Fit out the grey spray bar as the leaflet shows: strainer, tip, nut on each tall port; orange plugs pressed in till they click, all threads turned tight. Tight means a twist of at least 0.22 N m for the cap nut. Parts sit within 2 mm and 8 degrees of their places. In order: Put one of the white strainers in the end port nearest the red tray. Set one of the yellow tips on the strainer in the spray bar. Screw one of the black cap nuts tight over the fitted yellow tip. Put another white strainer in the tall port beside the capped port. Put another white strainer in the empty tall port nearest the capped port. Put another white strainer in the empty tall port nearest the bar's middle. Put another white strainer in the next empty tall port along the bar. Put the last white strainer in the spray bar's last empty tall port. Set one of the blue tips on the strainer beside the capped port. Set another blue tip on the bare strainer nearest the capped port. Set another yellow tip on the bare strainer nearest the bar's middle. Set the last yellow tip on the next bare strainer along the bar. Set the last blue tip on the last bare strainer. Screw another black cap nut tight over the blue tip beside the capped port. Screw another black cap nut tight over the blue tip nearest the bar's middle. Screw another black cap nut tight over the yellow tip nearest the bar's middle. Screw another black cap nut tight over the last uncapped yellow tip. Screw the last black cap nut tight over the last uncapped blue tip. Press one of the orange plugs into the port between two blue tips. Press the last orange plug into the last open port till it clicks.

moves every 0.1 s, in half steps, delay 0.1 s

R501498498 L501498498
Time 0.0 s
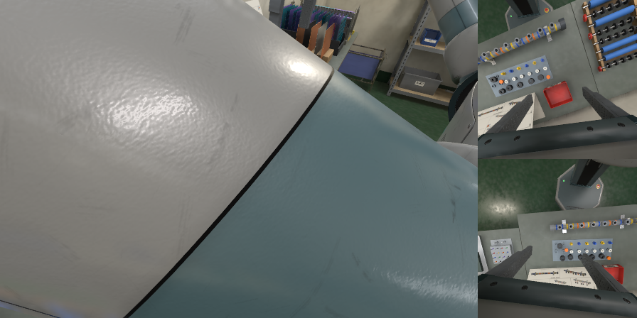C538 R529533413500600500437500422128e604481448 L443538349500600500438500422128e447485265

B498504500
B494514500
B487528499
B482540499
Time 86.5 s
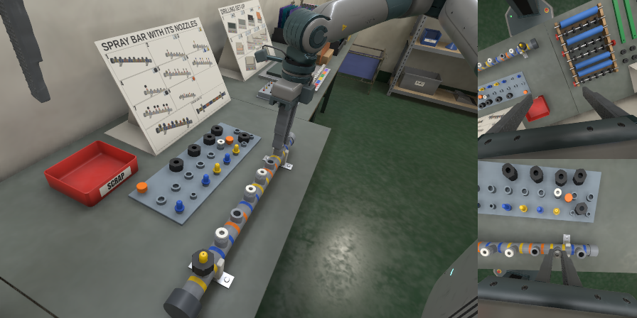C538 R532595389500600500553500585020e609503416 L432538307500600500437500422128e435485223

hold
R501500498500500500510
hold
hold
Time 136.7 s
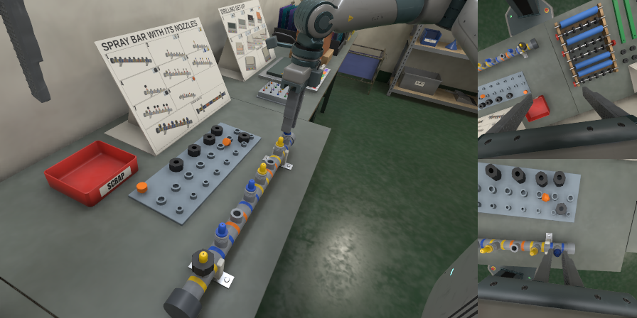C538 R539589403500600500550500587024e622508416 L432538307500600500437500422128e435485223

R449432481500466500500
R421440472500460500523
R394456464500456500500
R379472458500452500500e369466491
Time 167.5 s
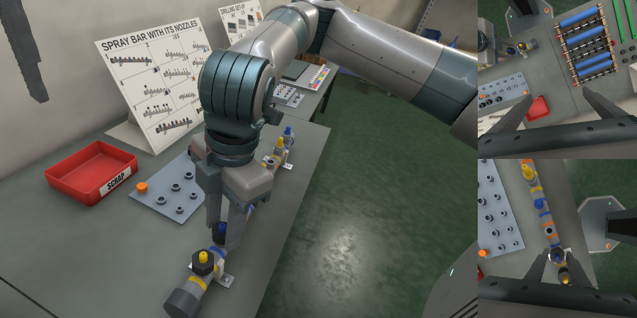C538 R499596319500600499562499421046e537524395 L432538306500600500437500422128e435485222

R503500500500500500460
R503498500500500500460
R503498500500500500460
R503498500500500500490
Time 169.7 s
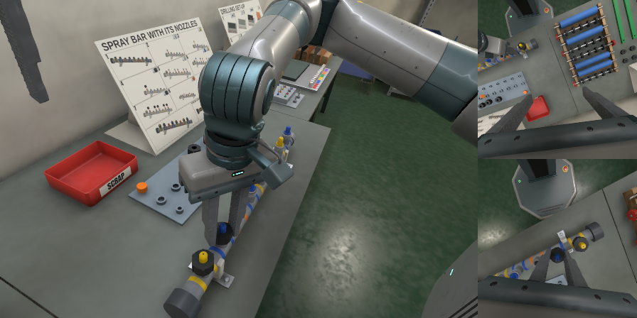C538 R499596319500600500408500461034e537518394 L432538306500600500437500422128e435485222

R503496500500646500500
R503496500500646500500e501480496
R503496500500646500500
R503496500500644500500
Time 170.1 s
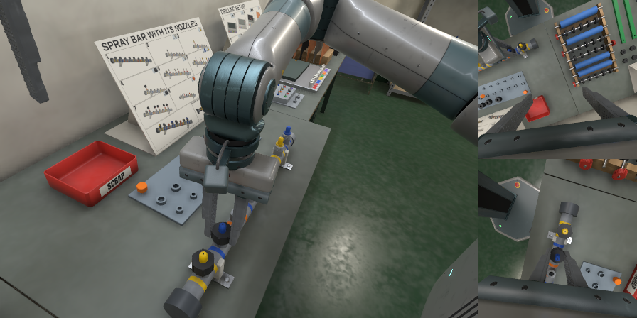C538 R499596319500600500409500542034e537516393 L432538306500600500437500422128e435485222

R503496500500632500500
R503496500500614500500e502482497
R503496500500592500500
R503496500500572500500
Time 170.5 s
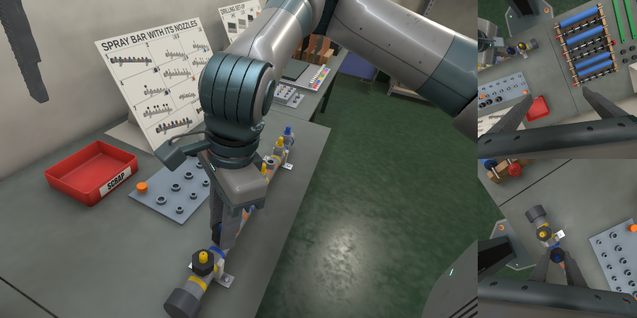C538 R499596319500600500463500593034e537513393 L432538306500600500437500422128e435485222

R503496500500556500500
R503496500500544500500
R503496500500530500500
hold
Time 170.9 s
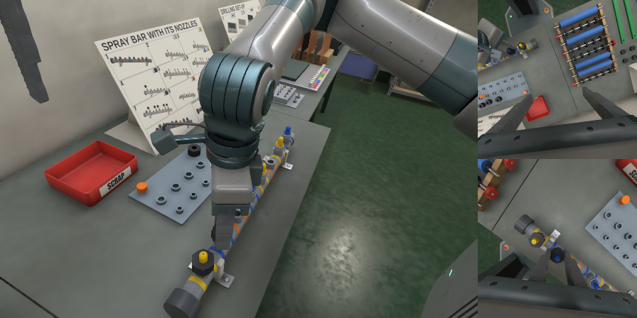C538 R499596319500600500494500600034e537511392 L432538306500600500437500422128e435485222

hold
hold
hold
R503496500500508500511
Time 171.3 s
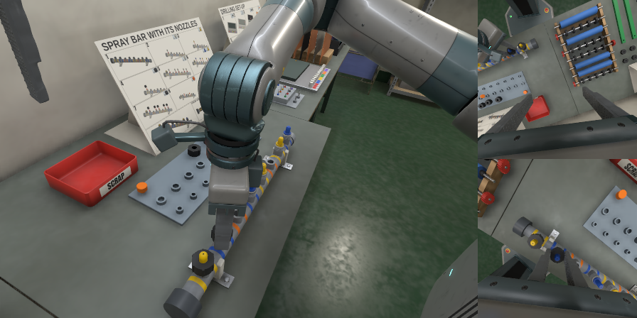C538 R499596319500600500499500600034e537511392 L432538306500600500437500422128e435485222

hold
hold
hold
R502492501500494500500
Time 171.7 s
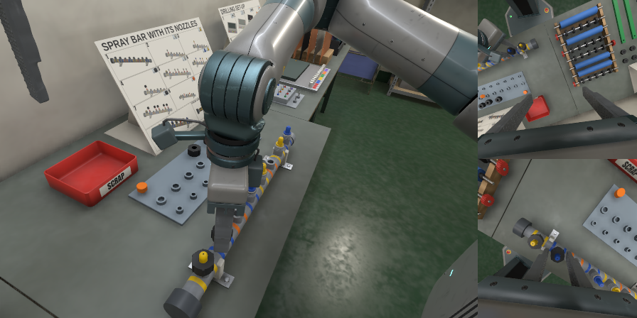C538 R499596319500600500502500600045e537510392 L432538306500600500437500422128e435485222

R502480501500480500500
R502462501500466500500
R502444501500460500500
R499430512500456500500
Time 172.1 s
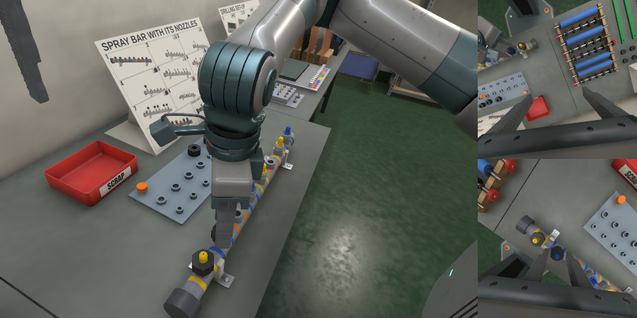C538 R499593319500600500490500600045e538509392 L432538306500600500437500422128e435485223

R493420535500454500500
R484426563499452502503
R478440594500450500500e560494543
R473458615500450500500e562510547
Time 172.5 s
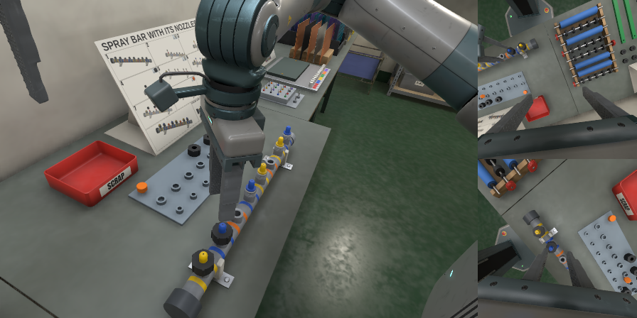C538 R497580325500600500464500593048e543505395 L432538306500600500437500422128e435485223

R467474626500450500500e560518546
R466486630500450500500
R468496631502450501500
R468506631502450501500
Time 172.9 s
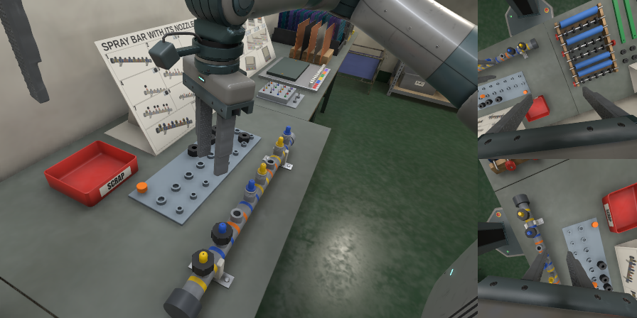C538 R491576346500600499439501580048e553507402 L432538306500600500437500422128e435485222

R468514631502450501500
R466522630502448501500
R467532629502448501500
R468544624502450501500
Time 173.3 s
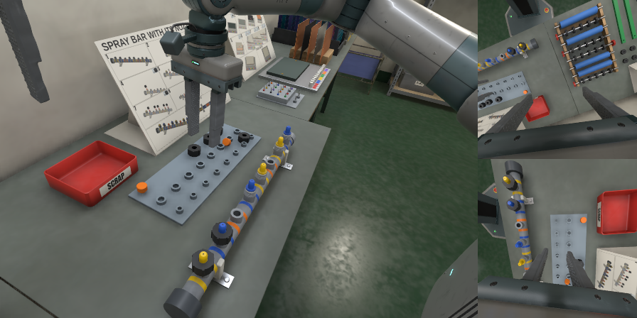C538 R485579367500600499419501559048e560513408 L432538306500600500437500422128e435485222

R469554620502450501500
R472562609502450501500e500544507
R474568596503450502500e496542505
R479570577503452502500
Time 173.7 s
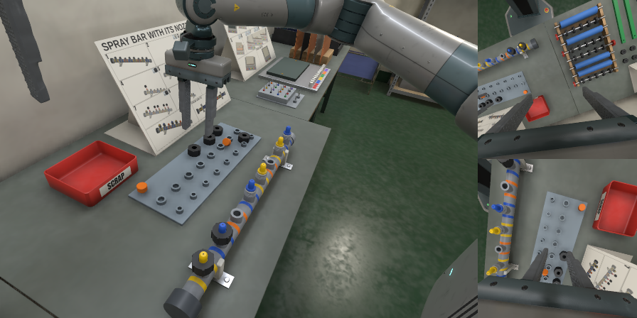C538 R480588387501600498406501534048e562521410 L432538306500600500437500422128e435485222

R485568556503452502500
R491562536502454501500
R495550519502456501500
R498534509502464501500
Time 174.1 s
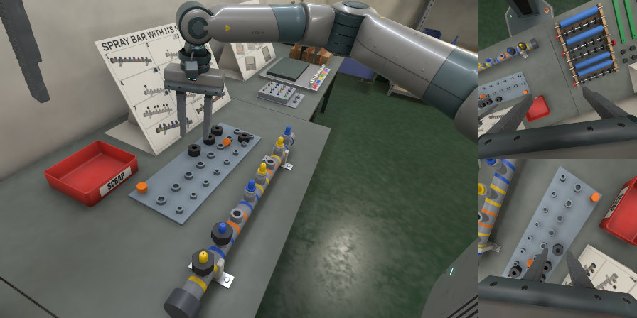C538 R478599396500600499400500507048e562527411 L432538306500600500437500422128e435485222

hold
hold
hold
hold
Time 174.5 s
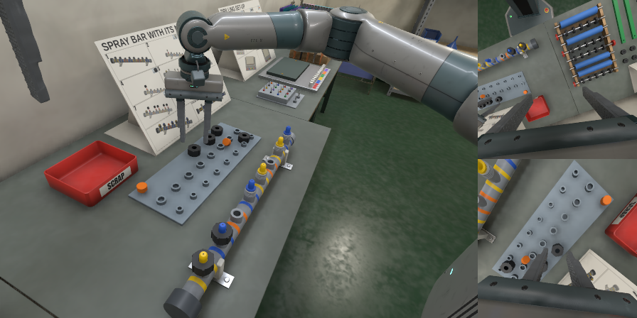C538 R477602397500600500400500495048e562530411 L432538306500600500437500422128e435485222

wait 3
R501498498
hold
hold
R501506498500504500500
R501514498500508500500
R501522498500512500500
R501524498500514500500
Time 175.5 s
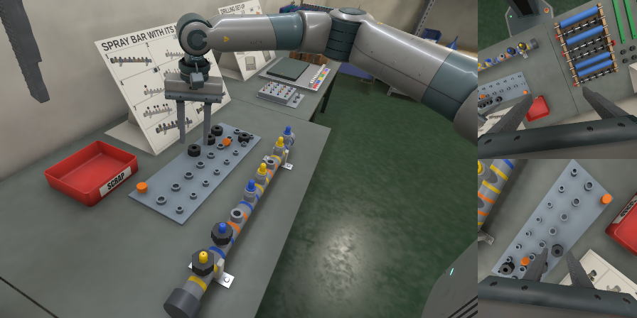C538 R477604397500600500400500497048e561531411 L432538306500600500437500422128e435485222

R501522498
R501518498
R501516498
R501514498
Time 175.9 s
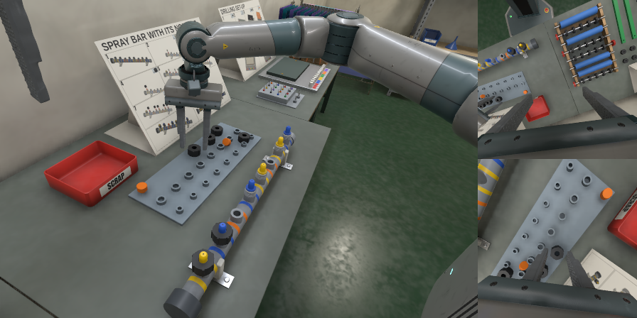C538 R477608397500600500400500503048e561533411 L432538306500600500437500422128e435485222

R501512498
R503508500
R503504500
hold
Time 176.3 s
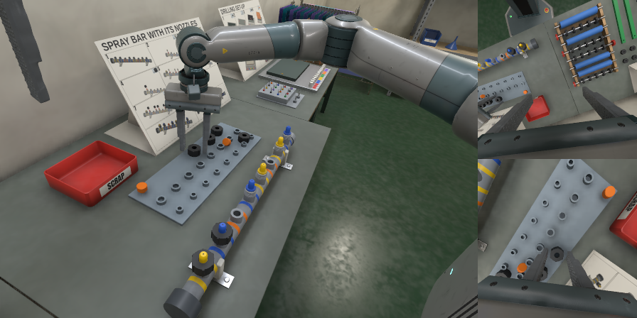C538 R477610397500600500400500503048e561534411 L432538306500600500437500422128e435485222

hold
R501498498500500500460
R501498498500500500460
R501498498500500500461
hold
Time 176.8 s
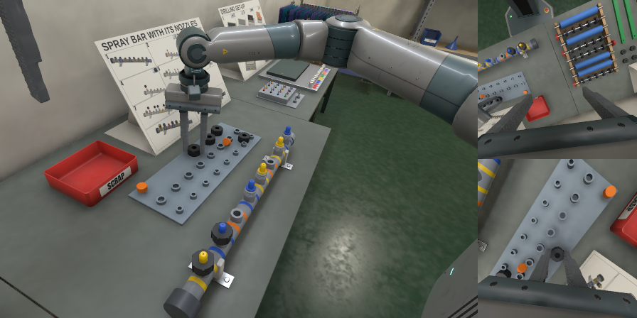C538 R477610397500600500400500503034e561534411 L432538306500600500437500422128e435485222

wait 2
R503484500500484500500
R503470500500468500500
R502448497502456501500
R505432494502452501500
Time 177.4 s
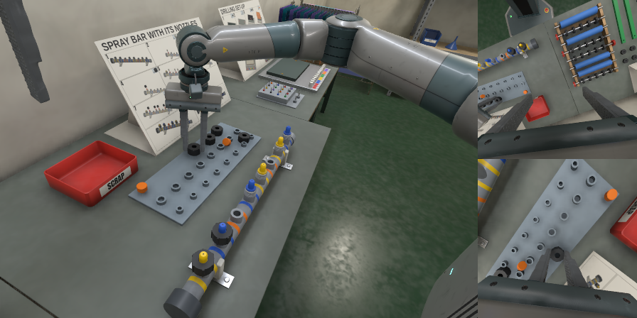C538 R477608397500600500400500495034e561533411 L432538306500600500437500422128e435485222

R515416481500452500500
R528404463500450500500
R542400442500450500500
R554402426500450500500e525444504
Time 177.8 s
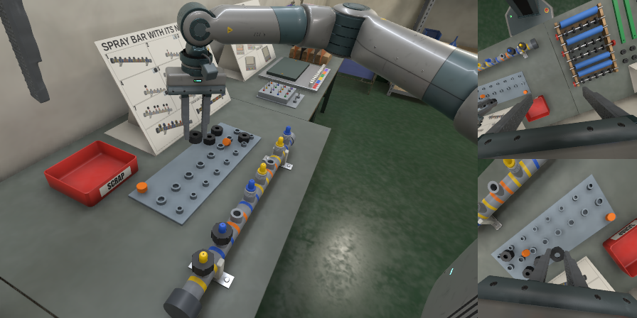C538 R479596394499600500405499468034e563527411 L432538306500600500437500422128e435485222

R564408413500450497500
R567414405500450497500
R571420401500450497500
R573426397498450499500
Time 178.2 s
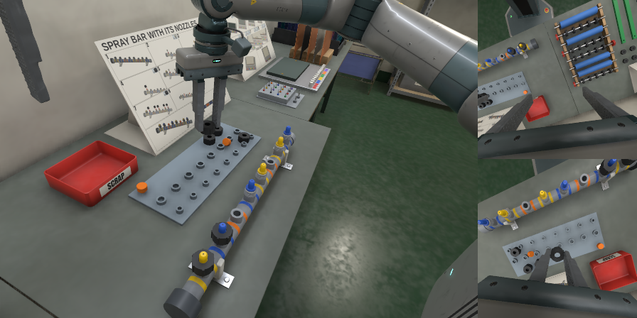C538 R488581381499600501418500443034e568518412 L432538306500600500437500422128e435485222

R578440391498450499500
R579452389498450499500e502472494
R578474391498450496500e495478494
R571494401498450496500e489490494
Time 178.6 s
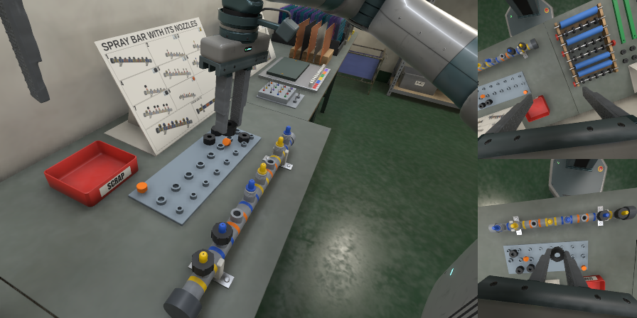C538 R500570364499600501438500422034e570512412 L432538306500600500437500422128e435485222

R559518416498450496500e484504495
R547532435498450499500e484520498
R531538456498450499500
R519536475498448499500
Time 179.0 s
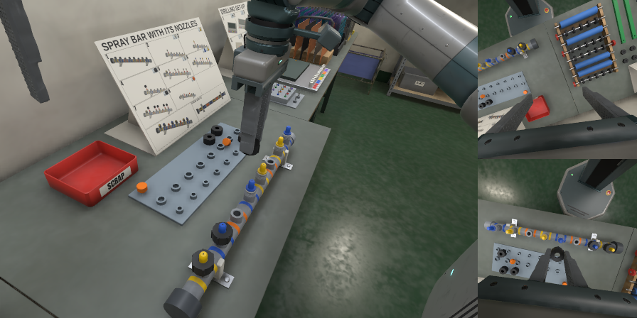C538 R510571350500600500463500407034e568511411 L432538306500600500437500422128e435485223

R510524487500436500500
R506512495500420500500
R502502497500408500500e495522504
R501500498500406500500
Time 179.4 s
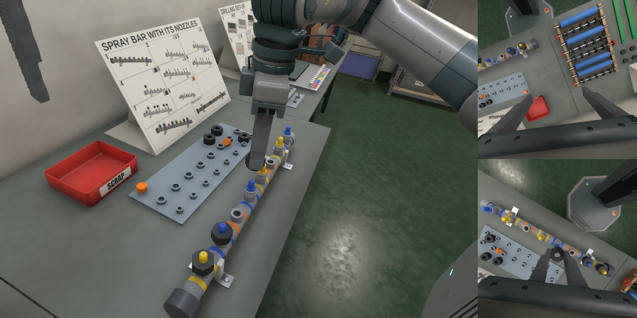C538 R512576347500600500497500400034e567516411 L432538306500600500437500422128e435485223

R501498498500432500500
R503498500500462500500
hold
hold
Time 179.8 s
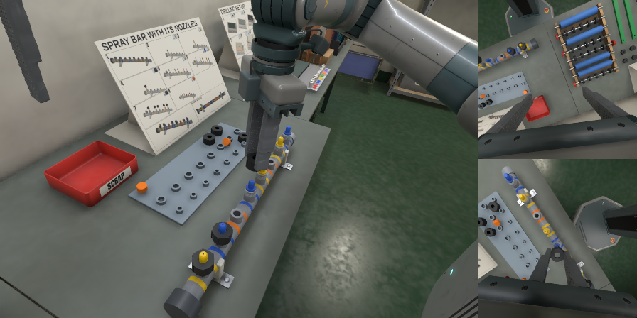C538 R512576347500600500539500408034e566519411 L432538306500600500437500422128e435485223

hold
hold
R501514498
R501530498
R503544500
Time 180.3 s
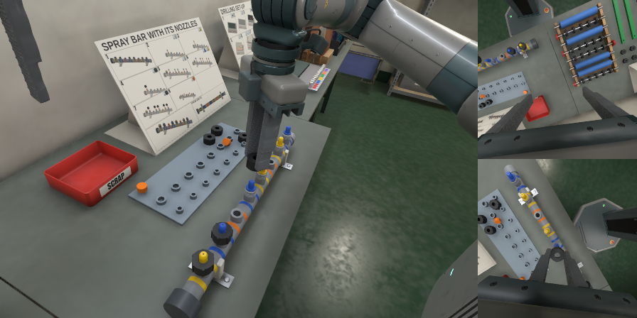C538 R512576347500600500540500408034e566519412 L432538306500600500437500422128e435485222

R502546501
R502542501
R501536498
R501530498e502518504
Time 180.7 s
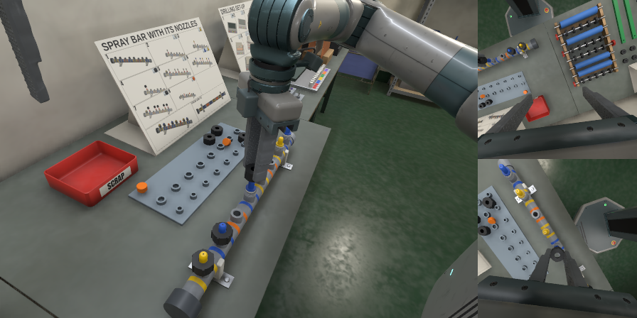C538 R512584347501600500540499408034e566524412 L432538306500600500437500422128e435485222

R501528498
R503524500
R503522500
R503520500
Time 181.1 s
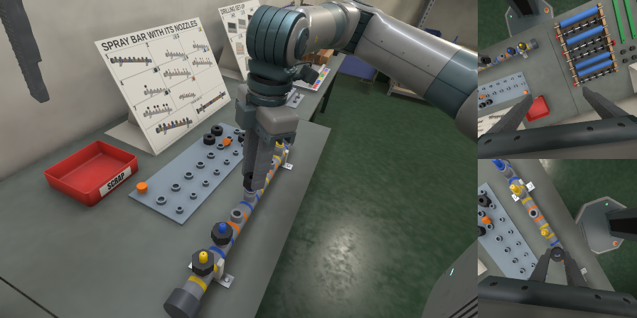C538 R512589347500600500540499408034e565527412 L432538306500600500437500422128e435485222

R501516498
R501514498
R501510498
R501508498
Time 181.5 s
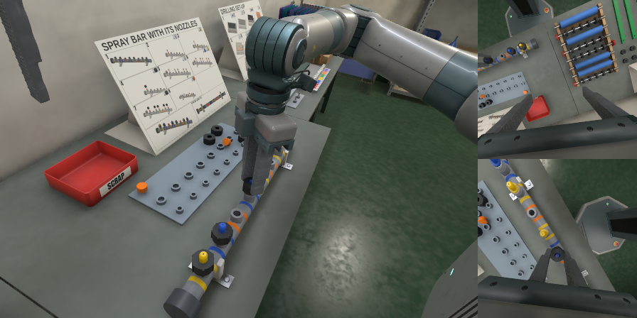C538 R512592347500600500540499408034e565529412 L432538306500600500437500422128e435485222

R501502498
hold
hold
R501502498499544502500
R501502498499590502500e503496500
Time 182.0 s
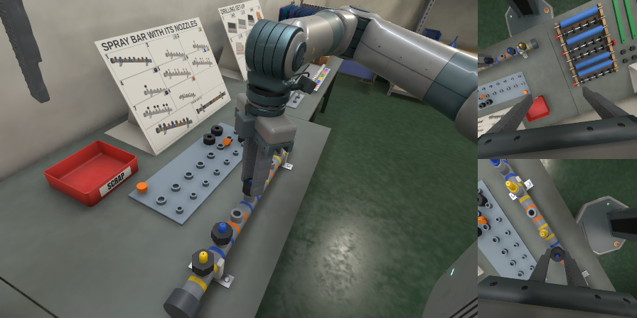C538 R512593347500600500540500408034e565530412 L432538306500600500437500422128e435485223

R501502498500628500500
R501502498500642500500
R501502498500646500500e503492502
R500502500500646500500
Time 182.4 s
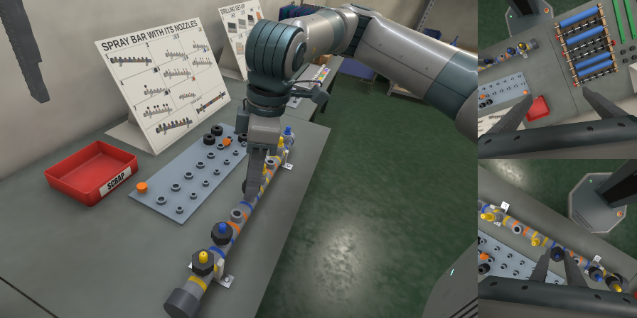C538 R512593347500600500483500402034e566528412 L432538306500600500437500422128e435485223

R500502500500646500500
R500502500500646500500e501488498
R502502501500648500500
R502502501500648500500
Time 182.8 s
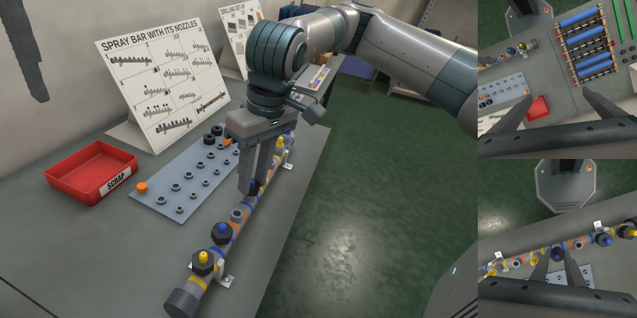C538 R512593347500600500416500446034e566527413 L432538306500600500437500422128e435485222

R502502501500648500500
R502502501500646500500e501488498
R503502500500646500500
R503500500500646500500
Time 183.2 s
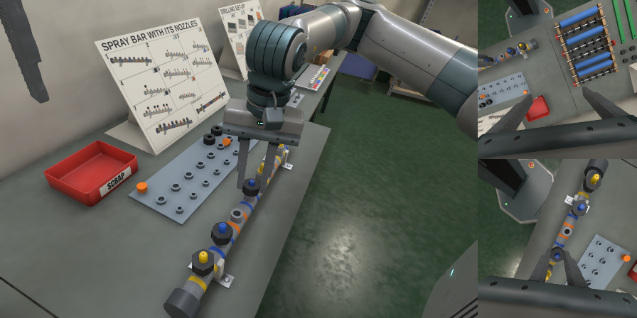C538 R512593347500600500403500526034e566525412 L432538306500600500437500422128e435485223

R503500500500648500500
R503500500500648500500e500486497
R503500500500646500500
R503500500500646500500
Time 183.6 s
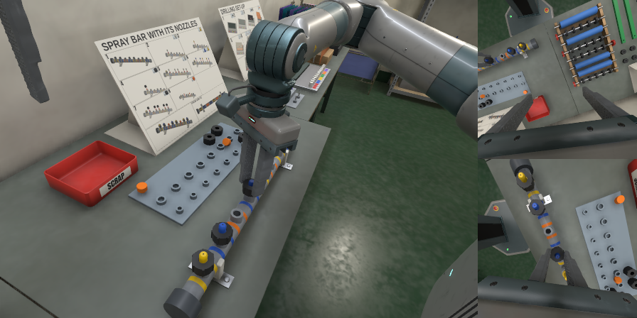C538 R512593347500600500454500589034e566522412 L432538306500600500437500422128e435485223

R503500500500646500500
R503500500500646500500e500490500
R503500500498644499500
R503500500498644499500e500486497
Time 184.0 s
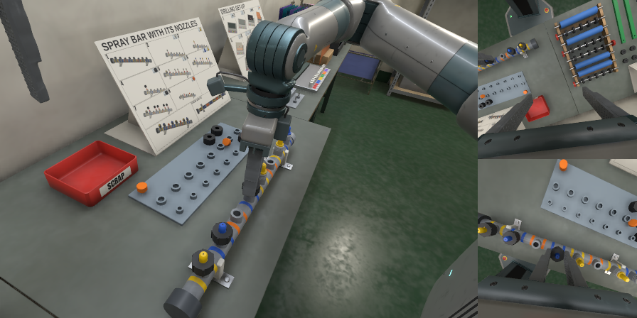C538 R512593347499600500535500594034e566520412 L432538306500600500437500422128e435485223

R503500500498646499500
R503500500500642500500
R503500500500624500500e500488497
R501498498500600500500
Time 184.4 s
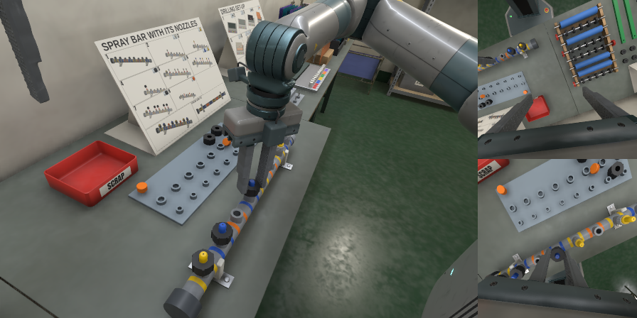C538 R512593347500600500592500538034e566518412 L432538306500600500437500422128e435485223

R501498498500568500500
R501498498500540500512
hold
R501498498500508500500
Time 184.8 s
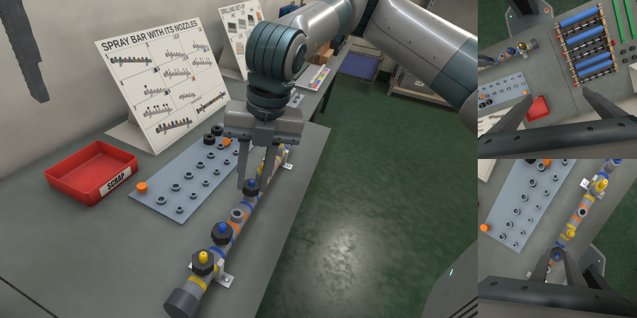C538 R512593347500600500600500493039e566516411 L432538306500600500437500422128e435485223

hold
R503500500500494500500
R503500500500454500500
R503500500499408502500
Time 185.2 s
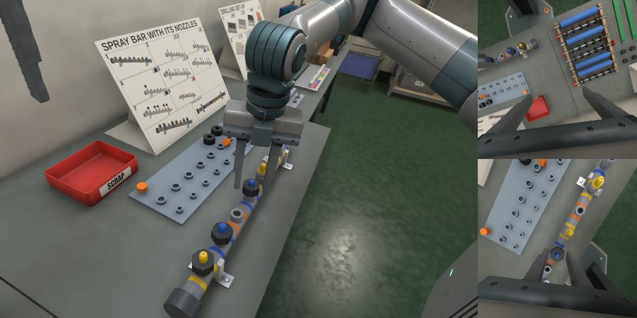C538 R512593347500600500599500490046e566516411 L432538306500600500437500422128e435485223

R501498498499374502500e502516504
R501498498500360500500
R503498500500356500500
R503500500500354500500e500516503
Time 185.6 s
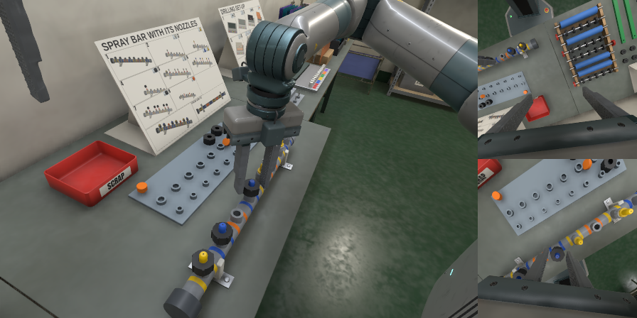C538 R512593347500600500588500548046e567518412 L432538306500600500437500422128e435485223

R501498498500354500500
R501498498500354500500
R501498498500354500500e497512500
R503500500500354500500
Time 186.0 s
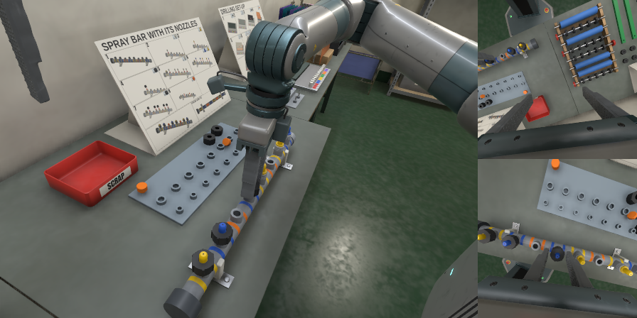C538 R512593347500600500524500597046e566520412 L432538306500600500437500422128e435485223

R500498500499352502500
R501498498499352502500
R500498500499354502500e502516504
R503500500502354501500
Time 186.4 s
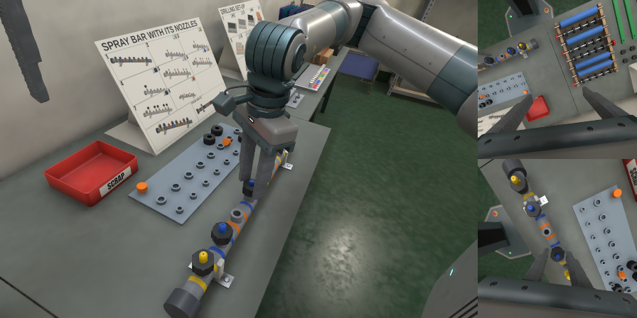C538 R512593347500600500444500583046e566523412 L432538306500600500437500422128e435485223

R503498500502354501500
R503500500502354501500
R501498498500354500500e498510499
R503498500500354500500
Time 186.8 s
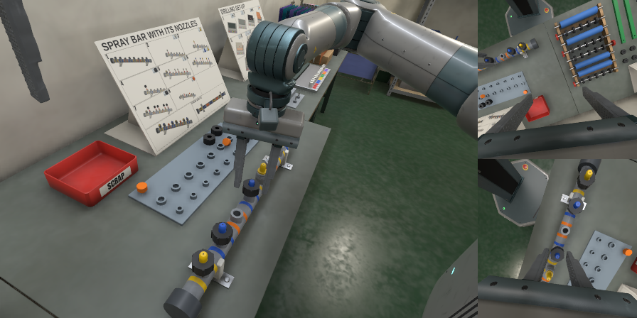C538 R512593347500600500401500514046e566525412 L432538306500600500437500422128e435485222

R501498498500354500500
R501498498500352500500
R501500498500352500500e497512500
R503500500502354501500
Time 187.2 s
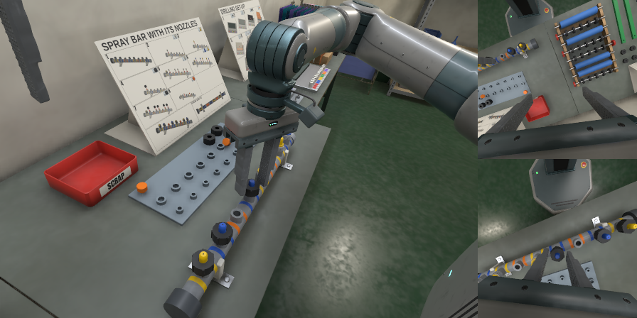C538 R512593347500600499423500436046e566527413 L432538306500600500437500422128e436486223

R502498501502354501500
R503498500502358501500
R501498498500376500500
R501500498500400500500e498504499
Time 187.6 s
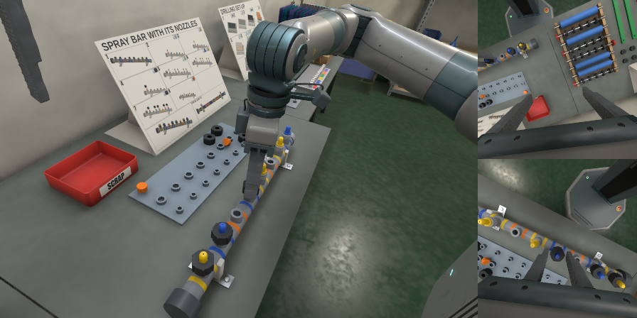C538 R512593347500600500496500400046e566529413 L432538306500600500437500422128e435485223

R501502498500434500500
R501506498502460501500
hold
R501504498500492500500
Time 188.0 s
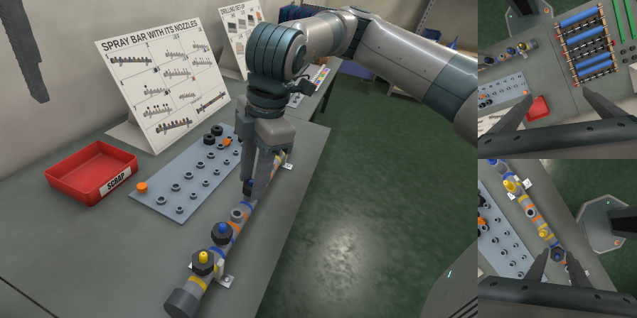C538 R512594347500600500541500409046e566530413 L432538306500600500437500422128e436486223

hold
R502500501500500500460
R503498500500500500460
R503498500500500500460
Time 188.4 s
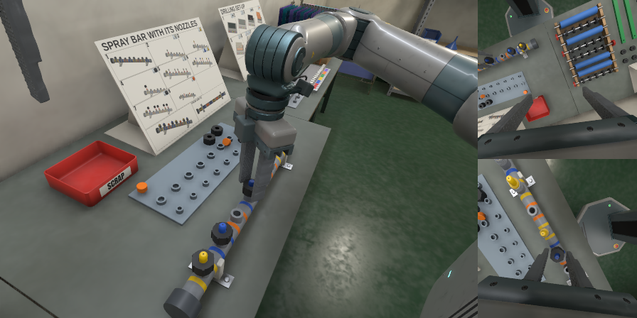C538 R512594347500600500544500410043e566530413 L432538306500600500437500422128e436486223

R503498500500500500490
R503498500500500500490
R503498500500500500490
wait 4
R503498500500546500500
R503498500500592500500
R503498500500628500500e500488497
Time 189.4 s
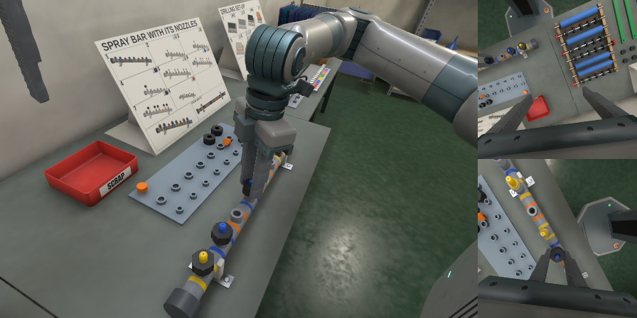C538 R512594347500600500540500408034e566530413 L432538306500600500437500422128e436486223

R503498500500640500500
R503498500500644500500
R503498500500644500500
R501498498500646500500
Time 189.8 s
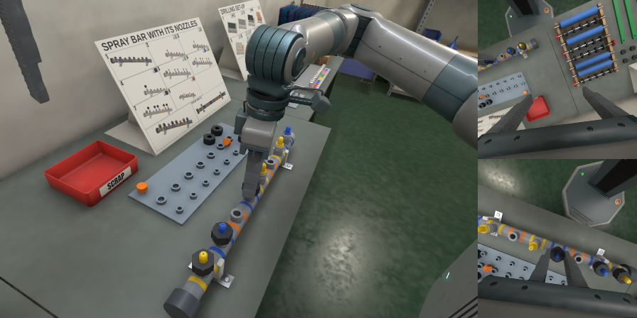C538 R512594347500600500466500406034e566529413 L432538306500600500437500422128e436486223

R501496498498646499500e500488500
R501496498498646499500
R501496498500646500500
R501496498500646500500e500484497
